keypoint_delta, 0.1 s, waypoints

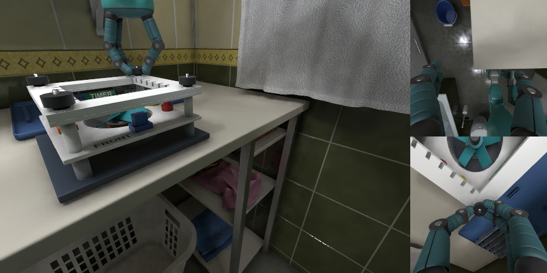R -136 38 403, 0 100 1, -100 0 3, 13, tips 0 -16 145, 12 15 146, -12 15 146. L -394 -15 -41, 0 100 0, 76 0 64, 126, tips 0 75 145, 12 -74 147, -12 -74 147. Base. Head -40 26. Camera 888, 0 44 90, 100 0 0

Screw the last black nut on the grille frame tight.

R499499500485500496514500507t500524487i500482492m500480491 L500499500499501500499500500 B500500500 E498500
